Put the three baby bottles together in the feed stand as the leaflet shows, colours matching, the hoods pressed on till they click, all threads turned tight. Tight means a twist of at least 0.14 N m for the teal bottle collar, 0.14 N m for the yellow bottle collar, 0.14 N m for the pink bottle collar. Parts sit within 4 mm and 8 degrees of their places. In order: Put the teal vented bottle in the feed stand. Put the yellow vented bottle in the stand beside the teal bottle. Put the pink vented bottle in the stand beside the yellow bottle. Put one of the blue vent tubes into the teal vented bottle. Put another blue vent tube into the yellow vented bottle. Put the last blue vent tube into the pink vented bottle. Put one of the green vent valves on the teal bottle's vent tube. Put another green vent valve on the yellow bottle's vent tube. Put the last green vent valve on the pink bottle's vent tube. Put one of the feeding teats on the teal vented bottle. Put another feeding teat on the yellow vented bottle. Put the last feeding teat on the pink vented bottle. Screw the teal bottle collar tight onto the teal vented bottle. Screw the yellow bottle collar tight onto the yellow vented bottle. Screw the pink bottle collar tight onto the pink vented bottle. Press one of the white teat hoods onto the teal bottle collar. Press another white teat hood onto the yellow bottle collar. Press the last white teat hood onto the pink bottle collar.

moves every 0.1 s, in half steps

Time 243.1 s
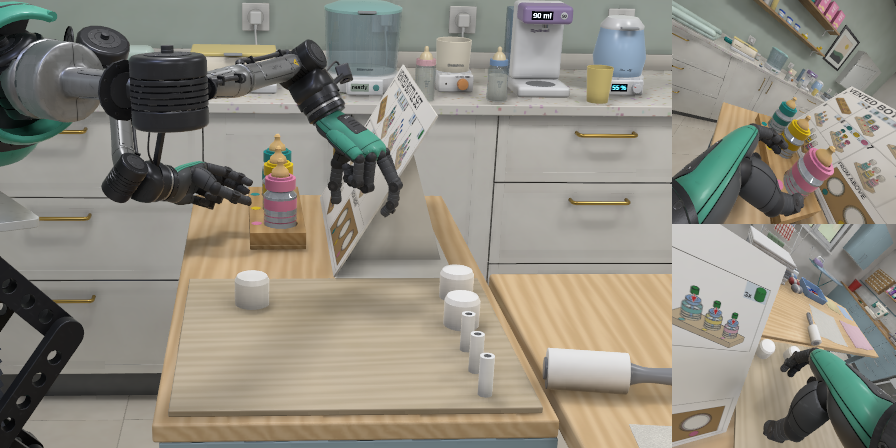C519 R516632642500600501586501450073t515503624i524590625m507590625r490540566l479539560e452579580 L466645699593536508508500400066t515494624i524413626m507412625r490460566l478461559e399598741

R566520414498492499500
R571522417501494498500
R574522422501494498500
R578522427499492497500
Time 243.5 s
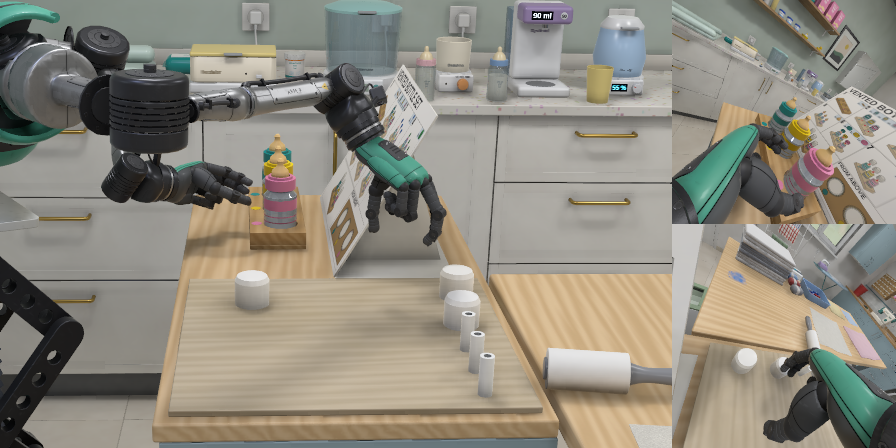C519 R531637625499600500589501454073t515503624i524590625m507590625r490540566l479539560e447583576 L466645699593536508508500400066t515494624i524413626m507412625r490460566l478461559e399598741

R584524434499492497500
R577528443501492498500
R564532456501494498500
R542530473
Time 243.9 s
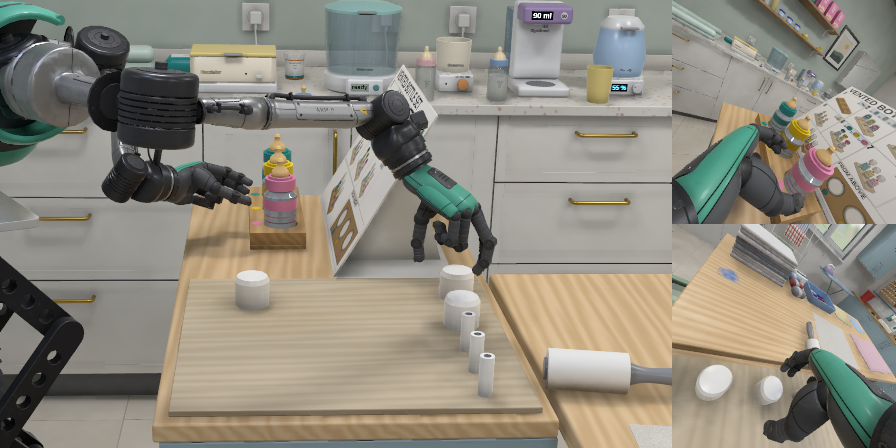C519 R546643612499600500591501459073t515503624i524590625m507590625r490540566l479539560e450582578 L466645699593536508508500400066t515494624i524413626m507412625r490460566l478461559e399598741

R519526489
R506518499
R501512503
R501506503
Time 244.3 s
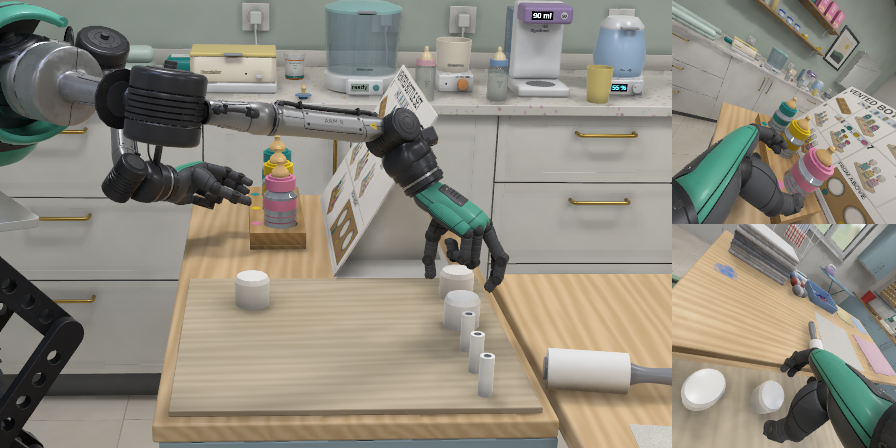C519 R549647610500600500592500460073t515503624i524590625m507590625r490540566l479539560e452582580 L466645699593536508508500400066t515494624i524413626m507412625r490460566l478461559e399598741

hold
hold
R499500502
hold
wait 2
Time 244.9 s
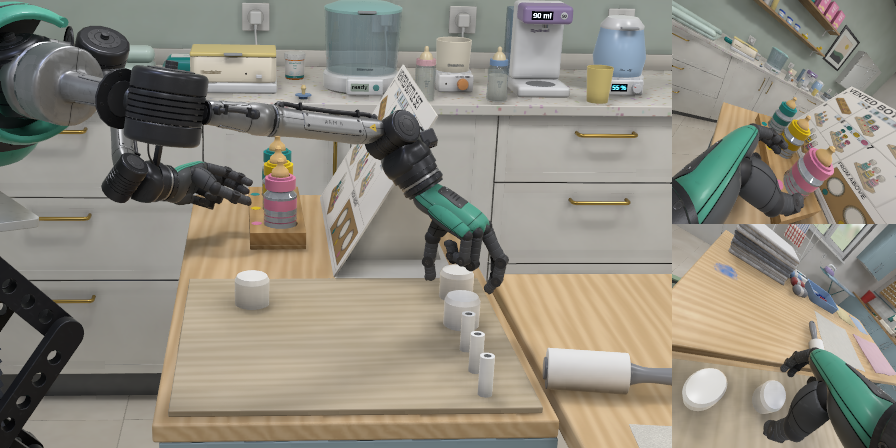C519 R549648611500600500591500460073t515503624i524590625m507590625r490540566l479539560e452582580 L466645699593536508508500400066t515494624i524413626m507412625r490460566l478461559e399598741

R502514497t500507500i500494500m500495500
R506528494t500512500i500489500m500489500
R505534496t500513500i500488500m500488500
R501530498t500512500i500488500m500488500
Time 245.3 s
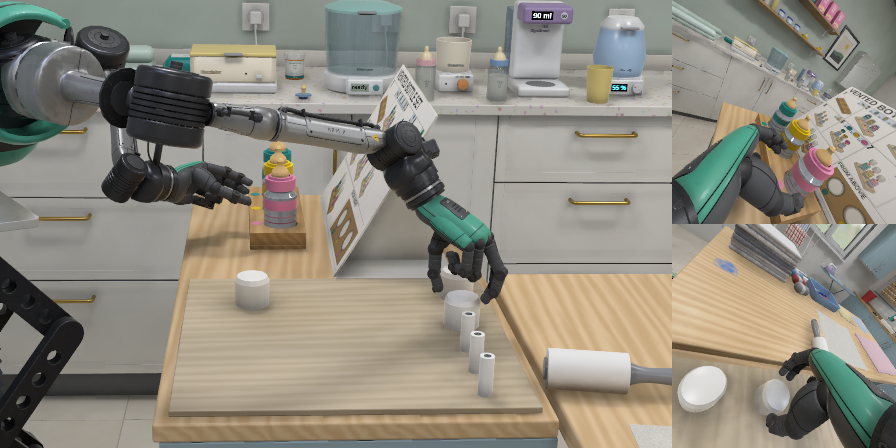C519 R550653610500600500591500460053t515513624i524580625m507581626r490540566l479539560e453583581 L466645699593536508508500400066t515494624i524413626m507412625r490460566l478461559e399598741

R500522500t501500500i500499500m500499500
R500512500t501503500i500498500m500498499r500500499l500500499
Rt501507499i500497499m500497499r500500497l500500497
Rt500509499l501500497
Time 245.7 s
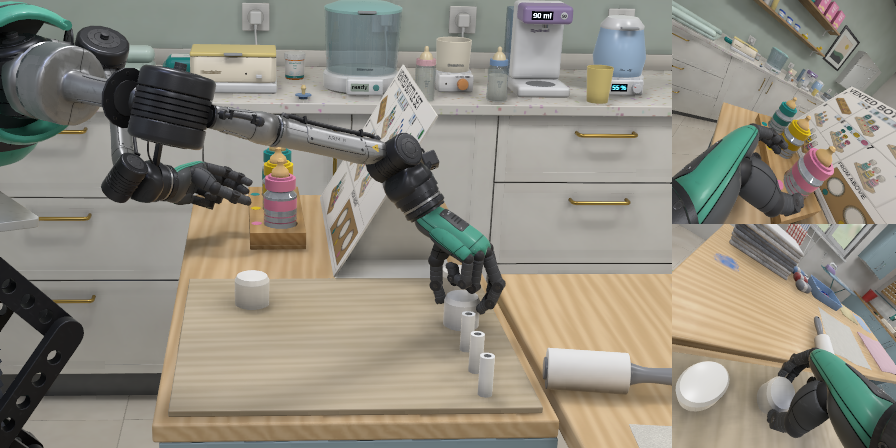C519 R550656610500600500591500459046t515516624i524577625m507577625r490540565l479539559e453583582 L466645699593536508508500400066t515494624i524413626m507412625r490460566l478461559e399598741

Rt500511499i499494499m500494499r500500497
Rt501511499r500500497l501501497
R497496501i499493500
R495478504500498500500r500500497l500500498
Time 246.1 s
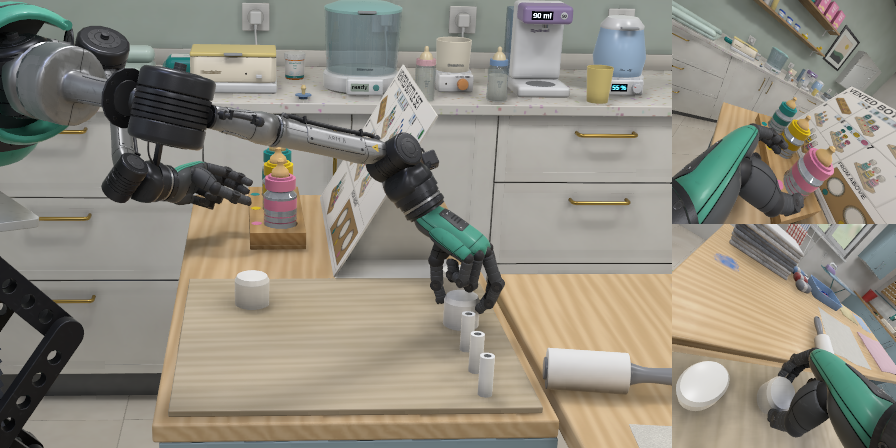C519 R549655610500600500591500460045t515517624i523576625m507576625r490540561l479540555e453583582 L466645699593536508508500400066t515494624i524413626m507412625r490460566l478461559e399598741

R489456509r500500497l500500498
R467442524500494500500
R443440538500488500500
R424446552500484500500t500512498r499501498l500501498
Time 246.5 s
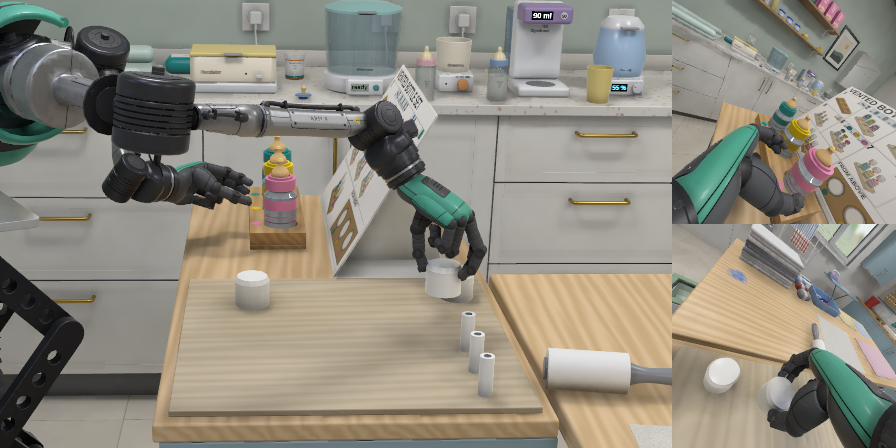C519 R541644616501600500594499465045t515517624i523576626m507576625r491540558l479540553e448583577 L466645699593536508508500400066t515494624i524413626m507412625r490460566l478461559e399598741

R416456559499484502500
R414464563499484502500
R415468565499482502500r500502499l500501499
R417472569499482502500
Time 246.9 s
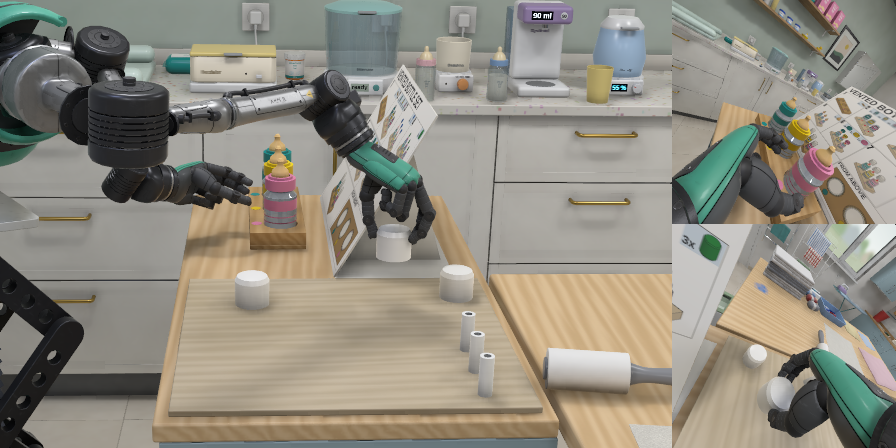C519 R524637629501600500597499477044t515517624i524576626m507576625r490542556l478541551e442585571 L466645699593536508508500400066t515494624i524413626m507412625r490460566l478461559e399598741

R420472576501482503500
R425472582501482503500
R432472587501482503500
R440472592502482501500
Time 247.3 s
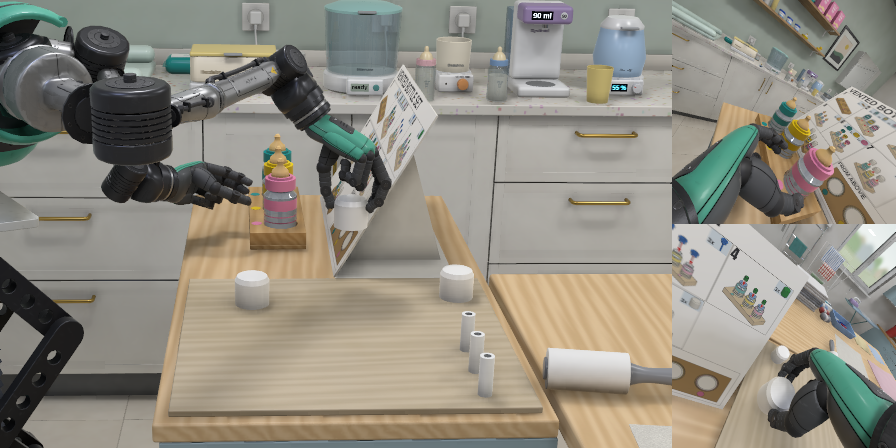C519 R509631646501600500599499489044t515517624i524576626m507576625r490542556l478542551e443585572 L466644699593536508508500400066t515494624i524413626m507412625r490460566l478461559e399598741

R447470597502482501500
R453470598499480502500
R456470601499480502500e550462555 Le500502500
R462472602499482502500
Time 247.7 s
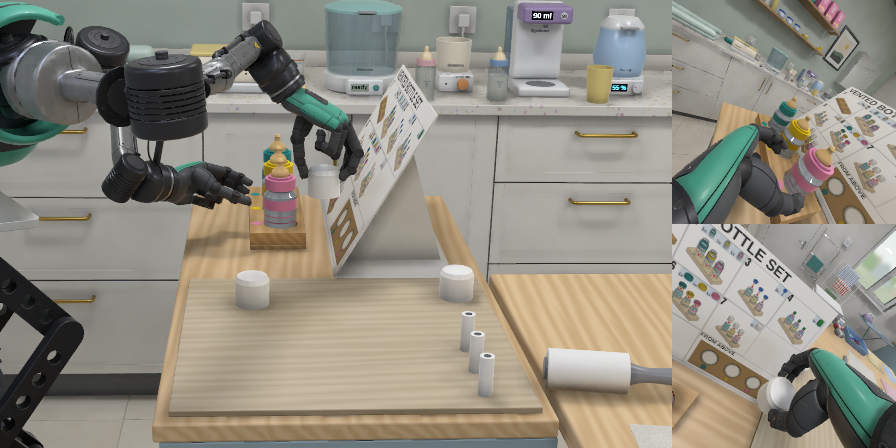C519 R499625666500600500600500503044t515517624i524576626m507576625r490542556l478542551e452579581 L466645699593536508508500400066t515494624i524413626m507412625r490460566l478461559e399598741

R468470604500484500500
R468474604502482501500
R470472605502482501500t502511499r500501500
R473470605502482501500e532460582
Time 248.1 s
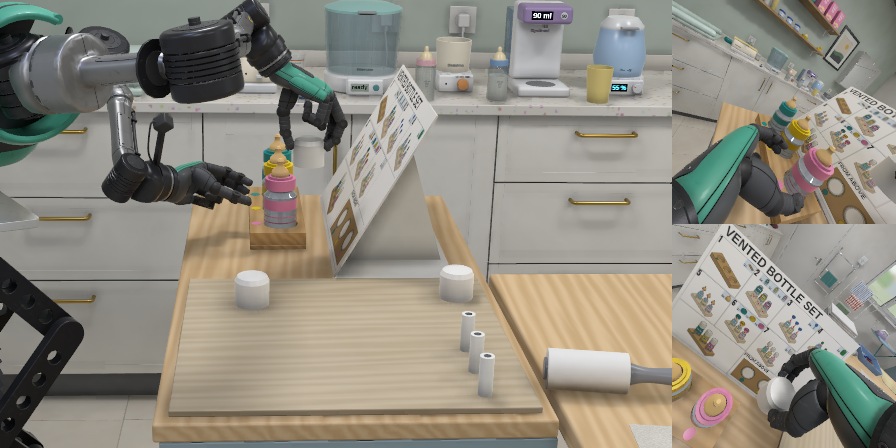C519 R493619688500600499599500515045t515517624i524576626m507576625r490543556l478542551e461571596 L466645699593536508508500400066t515494624i524413626m507412625r490460566l478461559e399598741

R473470605502482501500e525460585
R473470605501484498500e519464586
R471472604501484498500e515472592
R471472604500482500500e510476589
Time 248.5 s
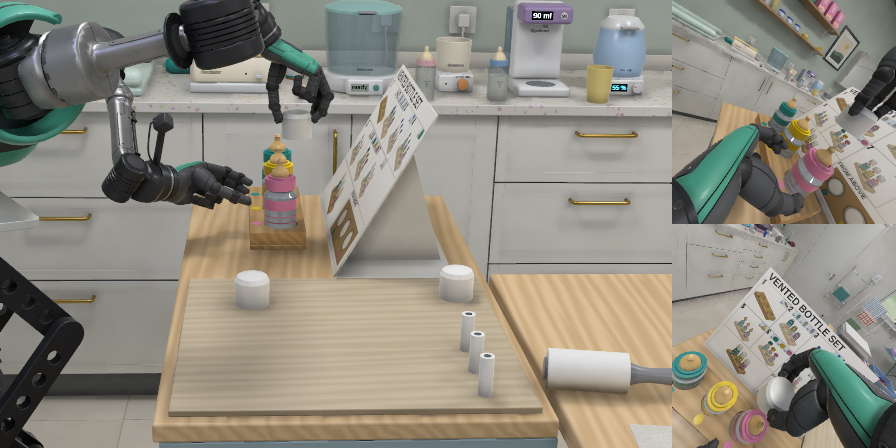C519 R487613710500600499596500527045t516517625i524576626m507576625r490543556l478542551e466563615 L466644699593536508508500400066t515494624i524413626m507412625r490460566l478461559e399598741

R471474604502482501500e504480587
R471480606503482499500e499484591
R471488606501482498500e494490590
R472510602500484500500e492500586
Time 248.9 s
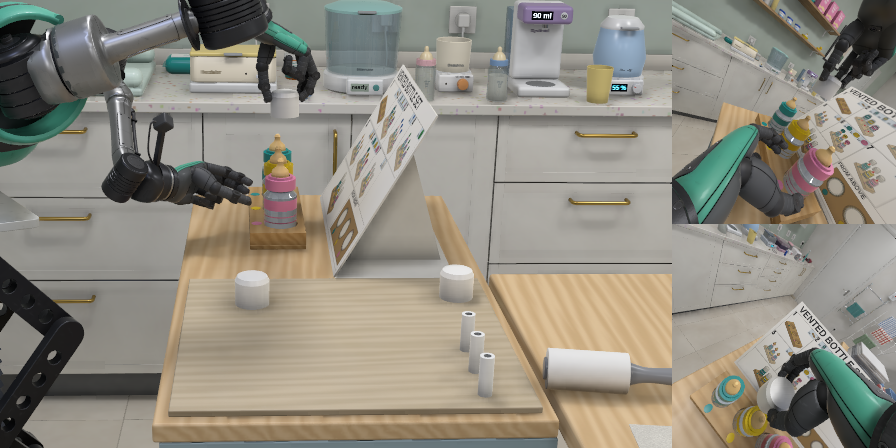C519 R481610732500600499592500539045t516517625i524576626m507576625r490543556l478542551e466560634 L466645699593536508508500400066t515494624i524413626m507412625r490460566l478461559e399598741

R475536590502486501500
R486556560503490499500t500512498i500494499
R494566527
R499554504
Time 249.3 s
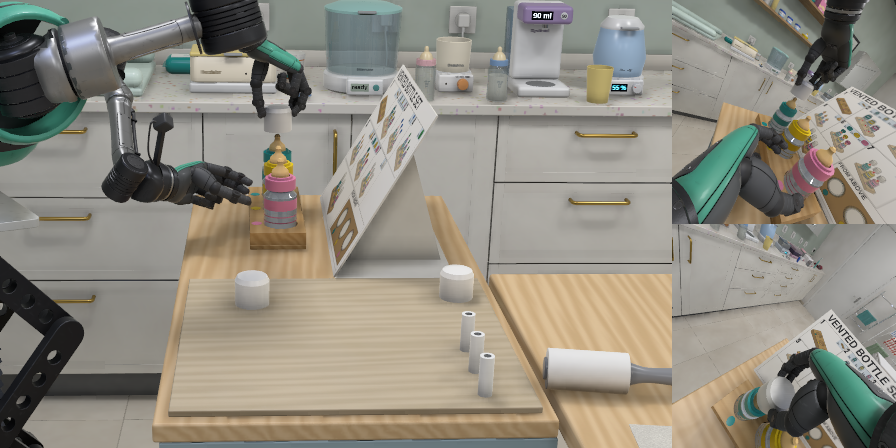C519 R479621743500600500590500544044t515517624i524576626m507576625r490543556l478542551e465564646 L466645699593536508508500400066t515494624i524413626m507412625r490460566l478461559e399598741

R501536498
R501518498
R500510500
R500504500
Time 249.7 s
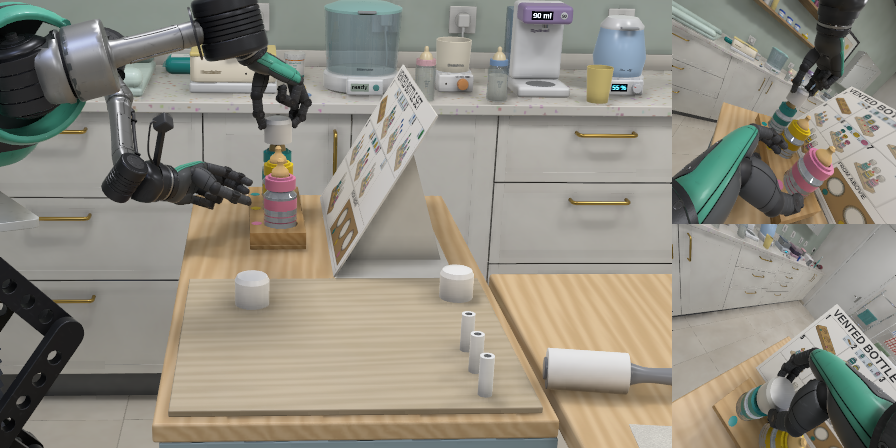C519 R479625743500600500590500544044t515517624i524576626m507576625r490543556l478542551e465567646 L466644699593536508508500400066t515494624i524413626m507412625r490460566l478461559e399598741

R500502500
hold
hold
R498500499
hold
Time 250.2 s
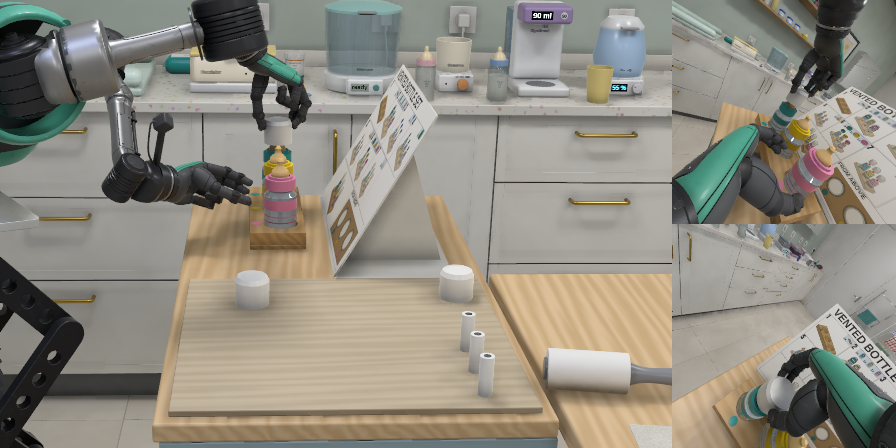C519 R479625743500600500590500544044t515517624i524576626m507576625r490543556l478542551e466567646 L466645699593536508508500400066t515494624i524413626m507412625r490460566l478461559e399598741

R500500500
hold
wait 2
R500510500502500501500
R500518500505500503500e503504492
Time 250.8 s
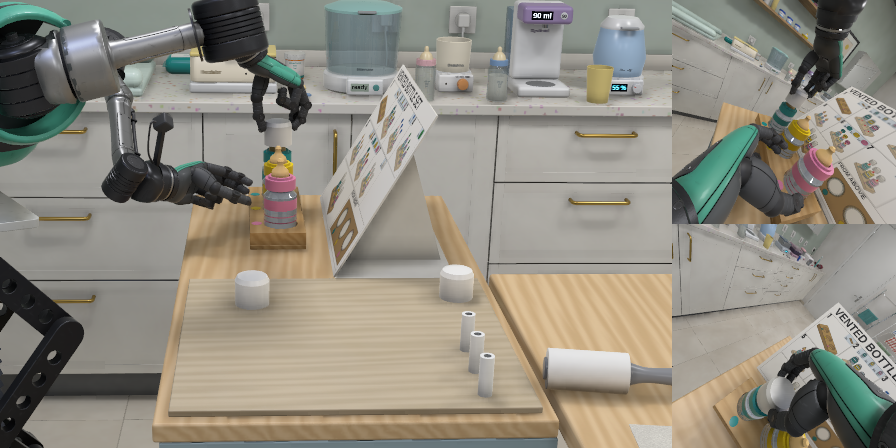C519 R479627743499600501590500544044t515517624i524576626m507576625r490543556l478542551e466567646 L466644699593536508508500400066t515494624i524413626m507412625r490460566l478461559e399598741

R500520500
R500512500
R498508499
hold
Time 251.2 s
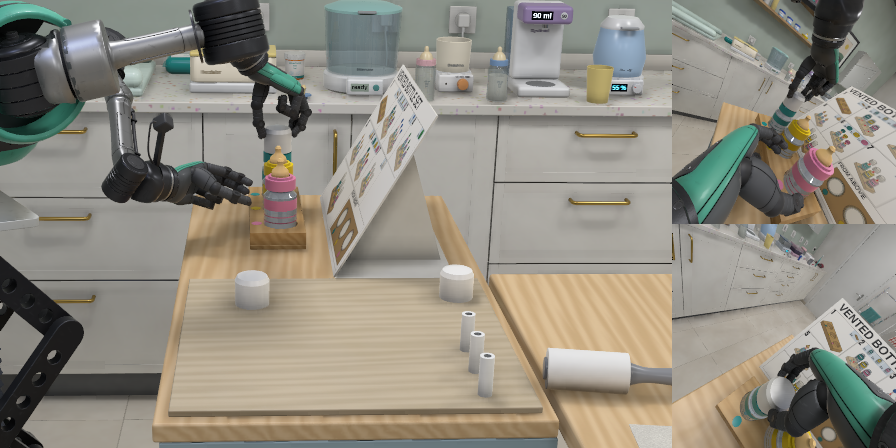C519 R479629743499600502590500544044t515517624i524576626m507576625r490543556l478542551e466568646 L466645699593536508508500400066t515494624i524413626m507412625r490460566l478461559e399598741

R500500500
hold
Rt501516497i499492498m499493498l500500501
R500504500t503530492i498485496m499486496r500499501
R500508500t505544483i497477494m499479493
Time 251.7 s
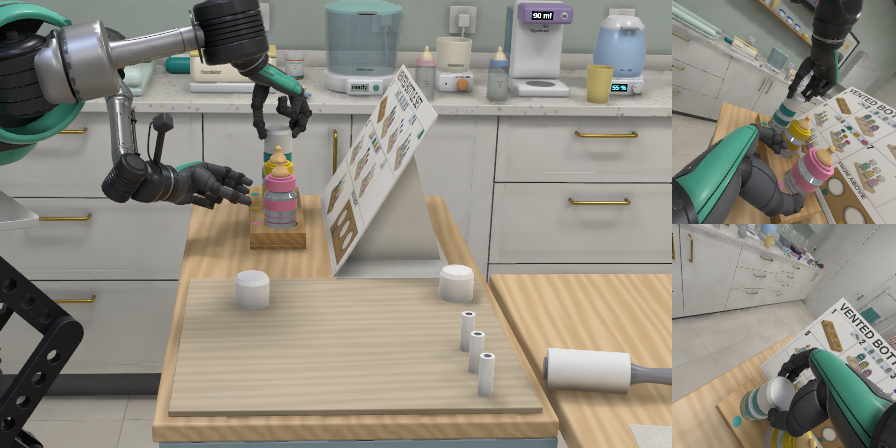C519 R479630743499600502590500544043t515518624i524576625m506575625r490543557l478542551e466568646 L466644699593536508508500400066t515494624i524413626m507412625r490460566l478461559e399598741

R500512500t505545483i498476494m499479493
R500518500t505545482i498475493m499478492r500501499
R500524500l501500499
R501528498
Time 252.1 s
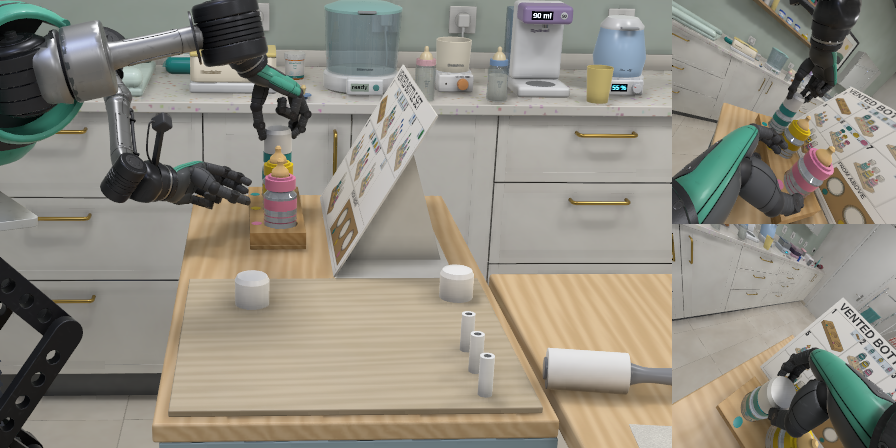C519 R479630743499600503590499544042t515519624i524575625m505575624r490543556l478542551e466569646 L466644698593535508508500400066t515494624i524413626m507412625r490460566l478461559e399598741

R501528498
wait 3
R501520498
R501514498
R501508498
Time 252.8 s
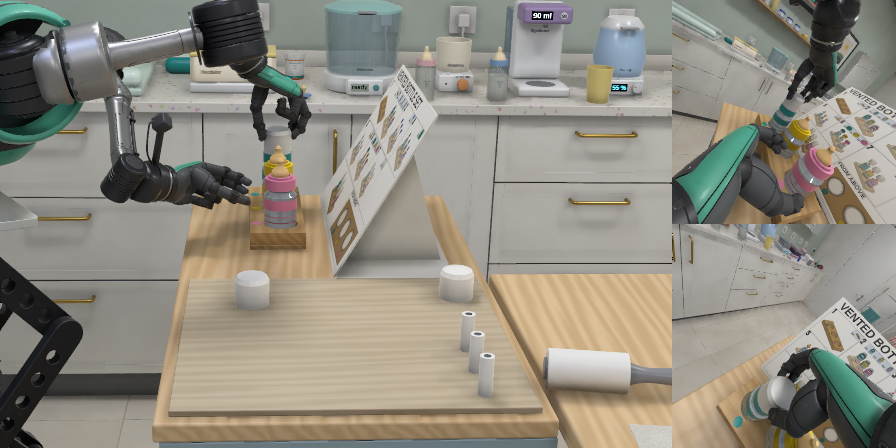C519 R479630743499600503590500544042t515519624i525575625m505575624r490543556l479542551e466569646 L466644698593535508508500400066t515494624i524413626m507412625r490460566l478461559e399598741

R501502498
R500496500
R500494500
R500492500
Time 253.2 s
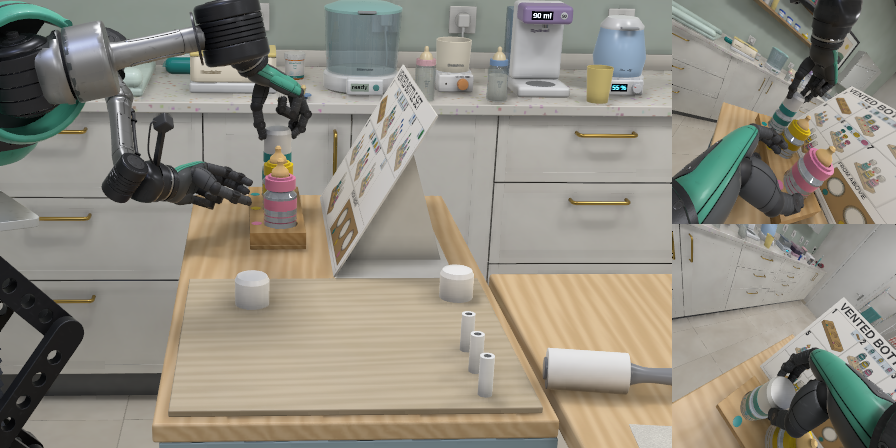C519 R479630743498600502590500544042t515518624i525575625m505575624r490543556l479542551e466569646 L466645699593536508508500400066t515494624i524413626m507412625r490460566l478461559e399598741

R500492500
R500494500t503539486i497480495m501481494r499500499
Rt502533490i498483497m501484496
hold
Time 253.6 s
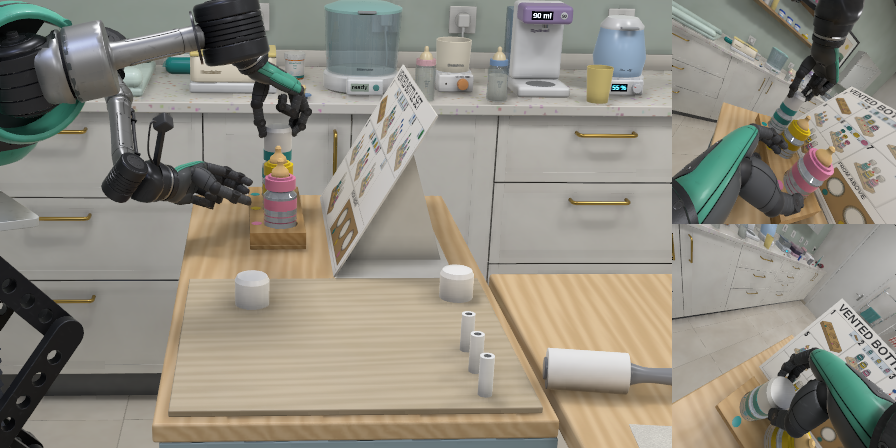C519 R479629743499600502590500544042t515518624i524576625m506575625r490543556l478542551e466568646 L466644699593536508508500400066t515494624i524413626m507412625r490460566l478461559e399598741

Rm500483495
Rt503534489i498481496
hold
Rt504536489m499481494
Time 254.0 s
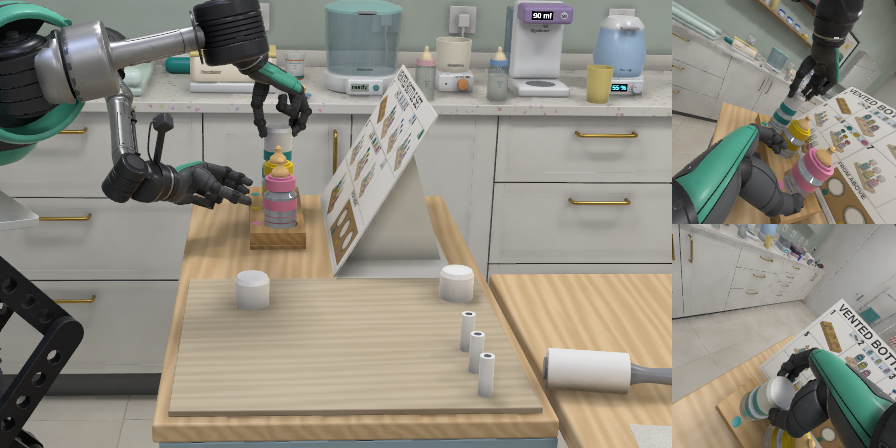C519 R479629743499600502590500544042t515518624i525576625m506575625r490543556l478542551e466568646 L466644699593536508508500400066t515494624i524413626m507412625r490460566l478461559e399598741

Rt504537488i497480495
R498502499t502519496i498490498m500490497
R498506499t499500500i501500500m501500500
R500506500t500499500i501501500m501501500
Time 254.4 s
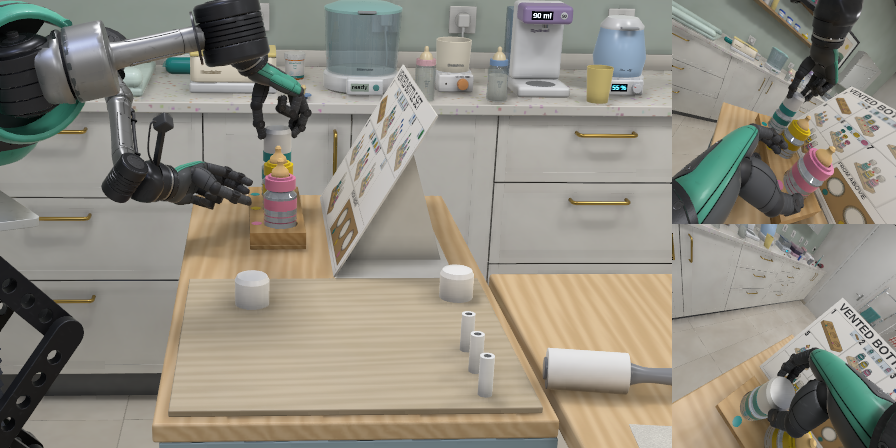C519 R479630743499600502590500544045t515516624i525576625m507576625r490543556l478542551e466569646 L466645699593536508508500400066t515494624i524413626m507412625r490460566l478461559e399598741

Rt500499500i500502500m500502500
R500500500t500499500i500502500m500502500
Rt500499500i500503500m500503500
Rt500492499i500507500m500507500r500499504l500499503
Rt500494500i499505500m500506500r500499503
